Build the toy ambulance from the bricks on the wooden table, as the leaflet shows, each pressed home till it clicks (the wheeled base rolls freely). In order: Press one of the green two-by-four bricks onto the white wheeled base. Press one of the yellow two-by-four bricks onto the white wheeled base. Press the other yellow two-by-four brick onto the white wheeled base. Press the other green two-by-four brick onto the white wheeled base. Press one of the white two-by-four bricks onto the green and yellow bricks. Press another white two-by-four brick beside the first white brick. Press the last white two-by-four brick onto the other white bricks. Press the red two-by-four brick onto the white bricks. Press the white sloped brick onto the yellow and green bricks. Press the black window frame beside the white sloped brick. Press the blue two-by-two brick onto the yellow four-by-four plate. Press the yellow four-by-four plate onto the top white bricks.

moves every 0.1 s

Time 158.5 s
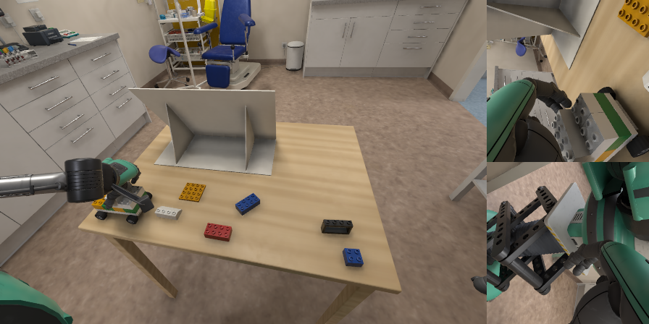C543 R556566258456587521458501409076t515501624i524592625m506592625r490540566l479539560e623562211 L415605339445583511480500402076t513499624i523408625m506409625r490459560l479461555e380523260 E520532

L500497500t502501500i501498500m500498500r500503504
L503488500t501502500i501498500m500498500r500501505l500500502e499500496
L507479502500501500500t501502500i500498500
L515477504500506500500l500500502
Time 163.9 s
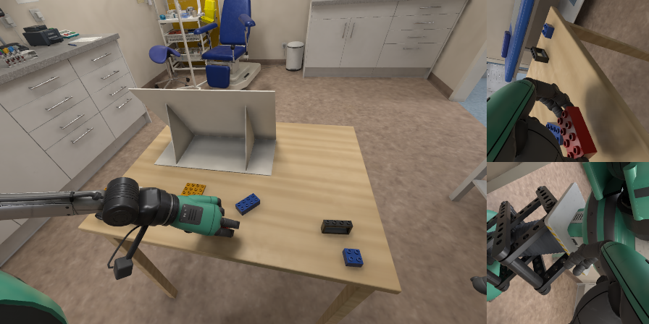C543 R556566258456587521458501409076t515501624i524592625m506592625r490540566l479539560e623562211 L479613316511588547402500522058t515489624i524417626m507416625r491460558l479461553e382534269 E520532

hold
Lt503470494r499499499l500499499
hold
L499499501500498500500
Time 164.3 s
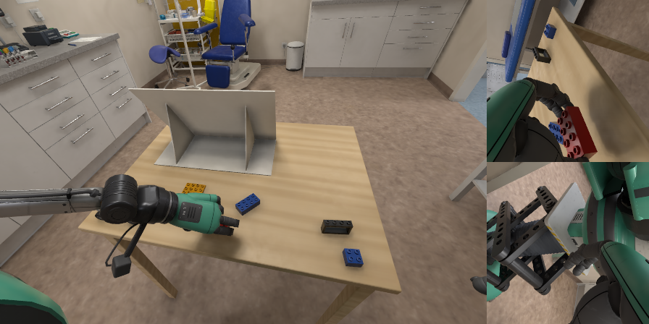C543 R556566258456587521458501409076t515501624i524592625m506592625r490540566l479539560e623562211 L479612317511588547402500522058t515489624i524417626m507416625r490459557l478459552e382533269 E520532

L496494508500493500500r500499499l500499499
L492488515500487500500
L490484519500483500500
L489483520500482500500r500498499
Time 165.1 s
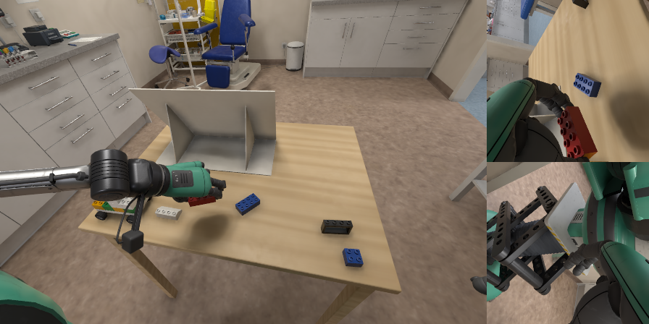C543 R556566258456587521458501409076t515501624i524592625m506592625r490540566l479539560e623562211 L470601331490588546402501478058t515489624i524417626m507416625r490457556l478458551e381530267 E520532

L485486520500482500500
L484486520500481500500
L482488519500481501500
L480490518500482501500
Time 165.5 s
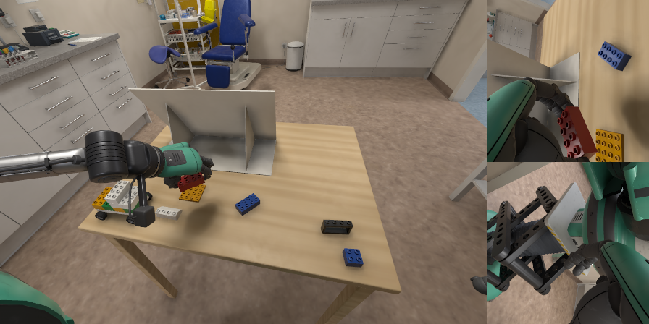C543 R556566258456587521458501409076t515501624i524592625m506592625r490540566l479539560e623562211 L464596338480588542411501455058t515489624i524417626m507416625r490457556l478458551e381530267 E520532

L478493516501482500500e500503499
L475495514501482500500
L473498510500482500500
L472499506500482501500
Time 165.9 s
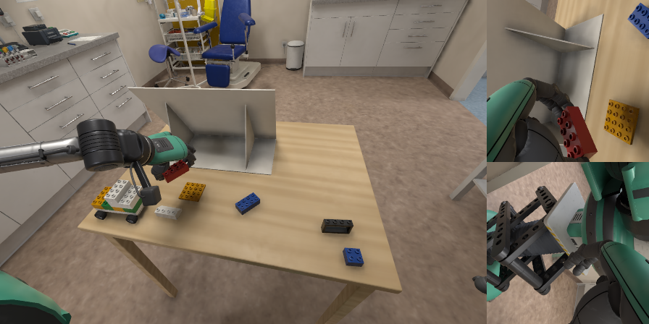C543 R556566257456587521458501409076t515501624i524592625m506592625r490540566l479539560e623562211 L452593345468588535428501431058t515489624i524417626m507416625r490457556l478458551e381529265 E520532

L472500502500481501500
L472500500500481500500
L472500496500482500500
L473500493500482500500
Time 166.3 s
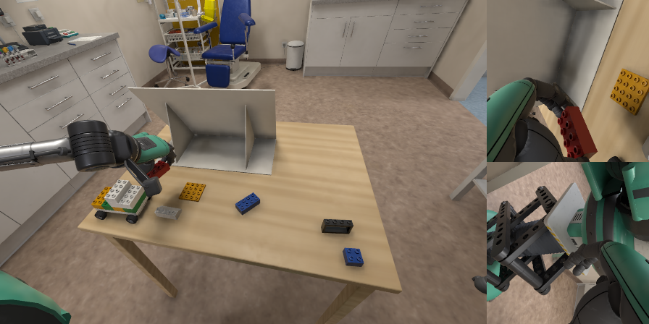C543 R556566257456587521458501409076t515501624i524592625m506592625r490540566l479539560e623562211 L439593344460588524449501414058t515489624i524417626m507416625r490457556l478458551e381526262 E520532

L473500490500482501500
L474501489500482501500
L475502490500483500500
L478504492500485500500
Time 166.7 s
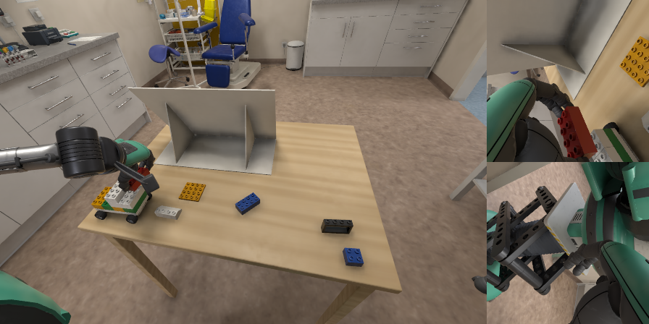C543 R556566257456587521458501409076t515501624i524592625m506592625r490540566l479539560e623562212 L428593340455588513474501404058t515489624i524417626m507416625r490457556l478458551e380522259 E520532

L483505493500490500500
L488505495500494501500
L494503497
L498501499
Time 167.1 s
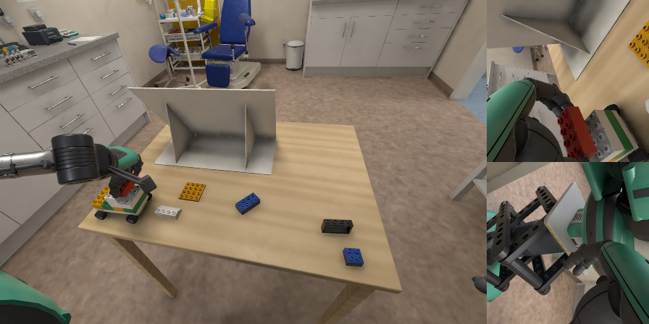C543 R556566257456587521458501409076t515501624i524592625m506592625r490540566l479539560e623562212 L422595338454588509484501401058t515489624i524417626m507416625r490457556l478458551e381520257 E520532

hold
hold
L499506500500501500500
L498512500500501501500
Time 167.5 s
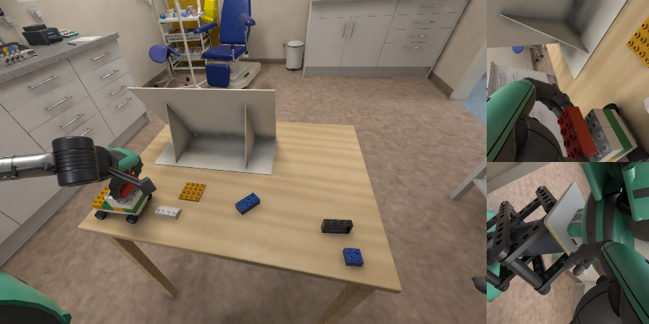C543 R556566257456587521458501409076t515501624i524592625m506592625r490540566l479539560e623562212 L422597338453588509483501401058t515489624i524417626m507416625r490457556l478458551e381520257 E520532

L499514500500501501500
L500512500
L500506500
hold
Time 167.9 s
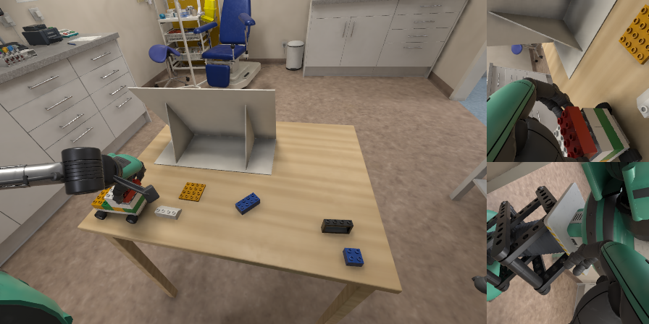C543 R556566257456587521458501409076t515501624i524592625m506592625r490540566l479539560e623562212 L422601338453588509483501402058t515489624i524417626m507416625r490457556l478458551e381522259 E520532

hold
L499500500
L498501500
L498502500
L499503500
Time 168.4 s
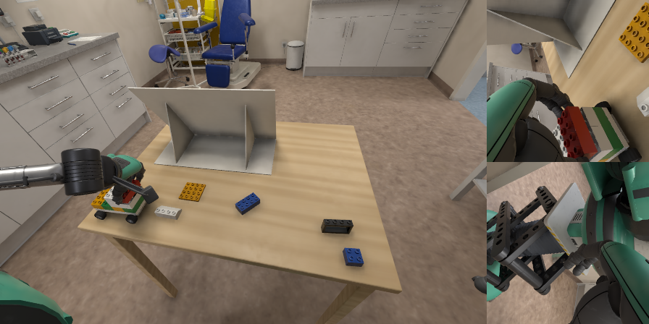C543 R556566257456587521458501409076t515501624i524592625m506592625r490540566l479539560e623562211 L421601338453588509483501402058t515489624i524417626m507416625r490457556l478458551e381522259 E520532

L500504500
L501504500
hold
hold
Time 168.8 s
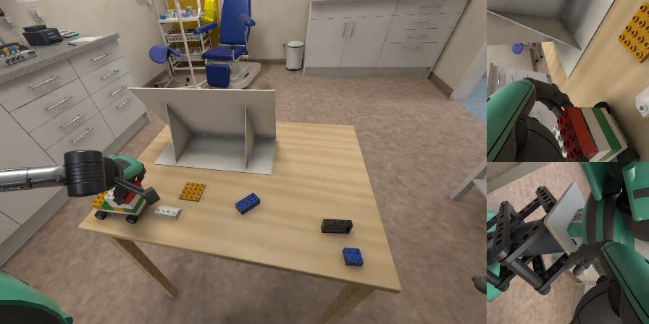C543 R556566257456587521458501409076t515501624i524592625m506592625r490540566l479539560e623562212 L421602338453588509483501402058t515489624i524417626m506417625r490457556l478458551e380522260 E520532

hold
L500506499t503467494i499517498m499515497
L501509499
L501511499
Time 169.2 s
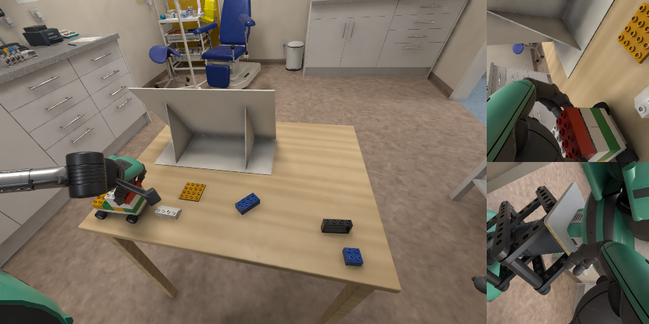C543 R556566258456587521458501409076t515501624i524592625m506592625r490540566l479539560e623562212 L422603338453587510483502401058t513489624i523417625m505417625r490457556l478458551e380523261 E520532

L501514499
L500515500
L500516499
hold
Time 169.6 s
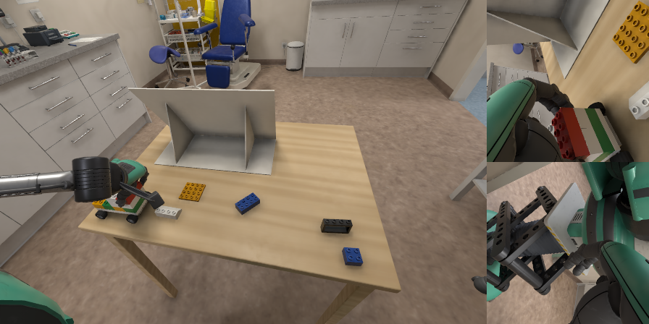C543 R556566258456587521458501409076t515501624i524592625m506592625r490540566l479539560e623562212 L422605338452587510483502401058t511490624i523418625m505417625r490457556l478458551e380525262 E520532

Lt506466493m501515497
hold
hold
L499507499
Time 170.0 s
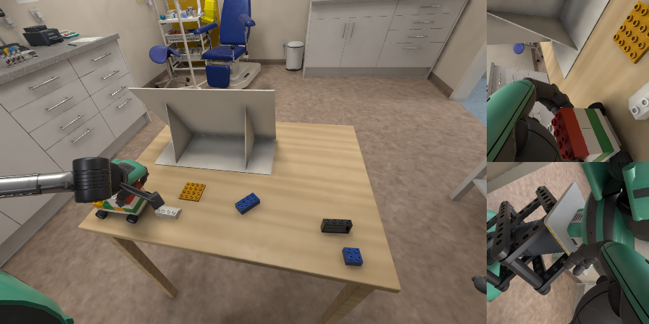C543 R556566258456587521458501409076t515501624i524592625m506592625r490540566l479539560e623562212 L422605338452587510483502401057t510490624i523418625m505417625r490457556l478458551e380525262 E520532

L499503499t505474497i499512499m501512498
L499502500t501491500i500504500m500504500
L499501500t499501500i500499500m499500500
L500501499t499501500m499499500
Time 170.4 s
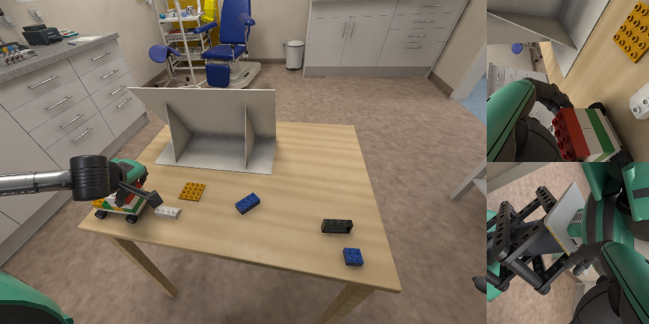C543 R556566257456587521458501409076t515501624i524592625m506592625r490540566l479539560e623562212 L422605338453588509483501401060t510491624i524417625m505416625r490457556l478458551e381524261 E520532

Lt500501500i500498500m500498500
L500500499t500502500i500498500m500498500
Lt501506500i500495500m500495500r500501501l500501501
Lt503507500i500492500m501491500r500501502
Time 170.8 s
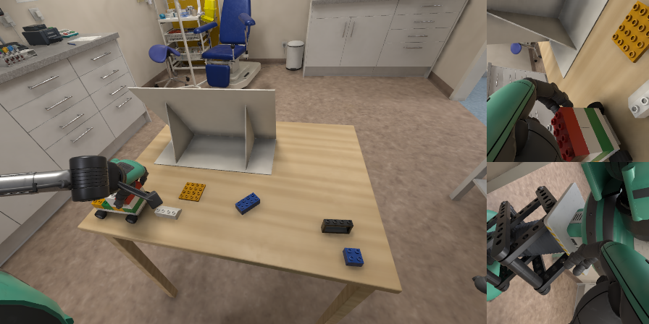C543 R556566257456587521458501409076t515501624i524592625m506592625r490540566l479539560e623562212 L422605337453588509483501402069t510495624i524412625m505412625r490457556l478459551e381524261 E520532

Lt504505500i500494500m501494500r500502506l501502505
Li500498500m501498500r500501504l501501504
L500498500t502502500i500498500m501499500r500502507l501501506
L500487500
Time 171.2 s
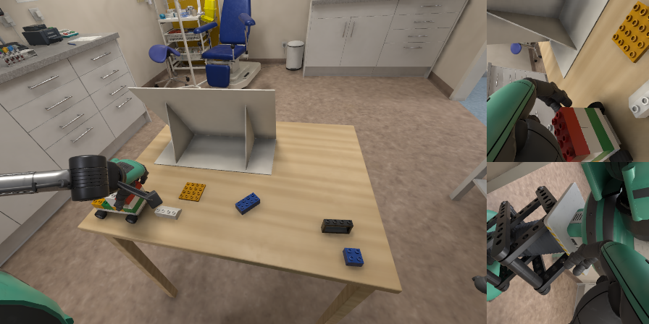C543 R556566257456587521458501409076t515501624i524592625m506592625r490540566l479539560e623562211 L422604337453588509483501402078t514499624i524407625m506407625r490459563l479460557e381524261 E520532

L500475500500501500500r500501504l500501504e499491489
L500466500500507500500t501501500r500500502l500500502e499483479
L500463499500513500500l500500501
L500462499500517500500
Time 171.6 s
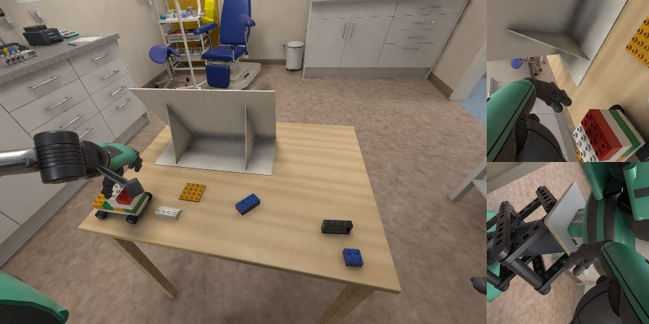C543 R556566258456587521458501409076t515501624i524592625m506592625r490540566l479539560e623562212 L422590338454588515470501405080t515500624i524406625m507406625r490460566l479461559e381517253 E520532

L500462500499518499500
L501462501499519499500
L503463504500519500500
L507466510500519500500
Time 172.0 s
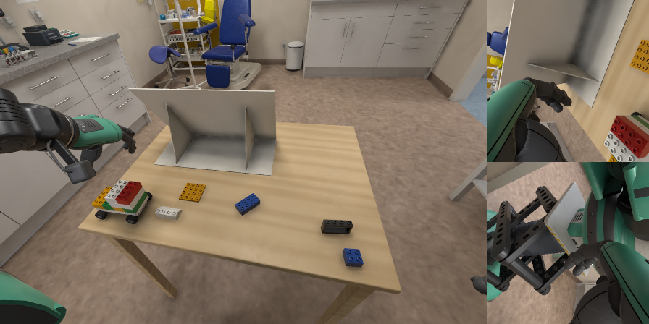C543 R556566258456587521458501409076t515501624i524592625m506592625r490540566l479539560e623562212 L423574339460588527445500416080t515501624i524406625m507406625r490460566l479461559e384506240 E520532

L511471516500519499500
L517482522500519499500
L522493524500519500500
L527500520500519500500
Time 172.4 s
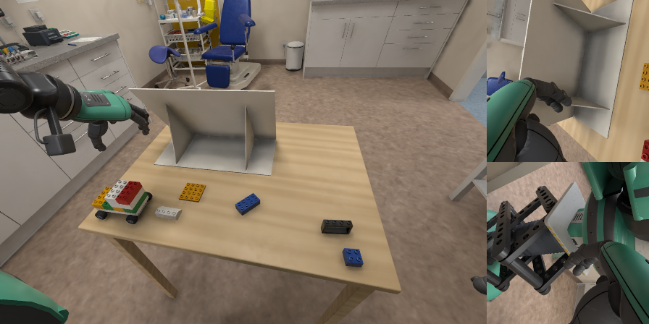C543 R556566258456587521458501409076t515501624i524592625m506592625r490540566l479539560e623562212 L430568347468588535426500432080t515501624i524406625m507406625r490460566l479461559e383508245 E520532

L528504511500519500500
L522513497501519500500
L513524485501519500500
L506530479501519499500
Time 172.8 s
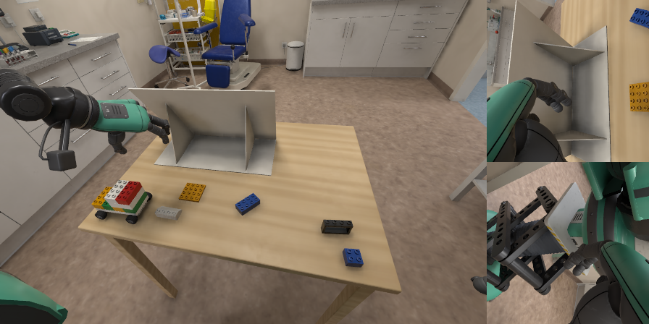C543 R556566258456587521458501409076t515501624i524592625m506592625r490540566l479539560e623562211 L440575347480587544409500458080t515501624i524406625m507406625r490460566l479461559e381513250 E520532

L502533479500519499500
L500534481500519500500
L500534483500520500500
L500534484500520500500
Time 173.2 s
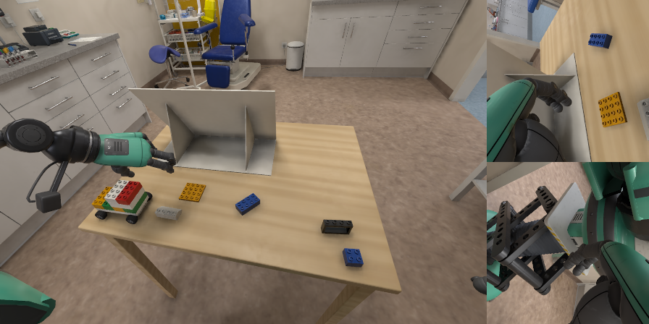C543 R556566258456587521458501409076t515501624i524592625m506592625r490540566l479539560e623562211 L441588340492587548402501481080t515501624i524406625m507406625r490460566l479461559e379519247 E520532

L500534485500520500500
L500535487500519501500
L501535489500519501500
L501531492500517500500
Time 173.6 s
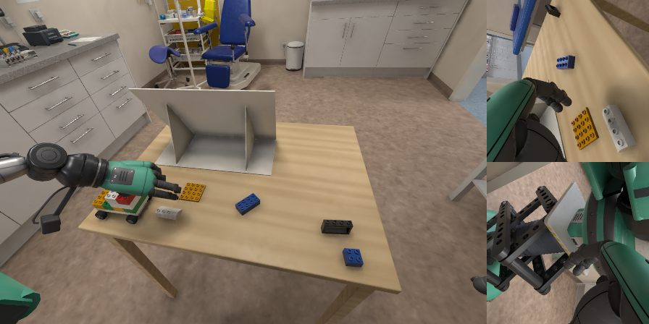C543 R556566258456587521458501409076t515501624i524592625m506592625r490540566l479539560e623562211 L442605334506588548401500513080t515501624i524406625m507406625r490460566l479461559e378527250 E520532

L500526494500513500500
L500519496500508500500
L501513497500504500500
L501507498
